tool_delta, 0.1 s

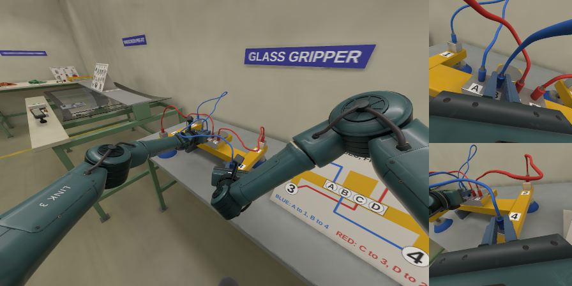R 66 355 421, 17 25 95, 98 1 -18, 15. L -41 356 700, 48 23 85, 87 1 -50, 16. Base. Camera 523, 0 52 85, 100 0 0

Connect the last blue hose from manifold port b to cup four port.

R489500503500497500485 L477500505500496500485 B500500500
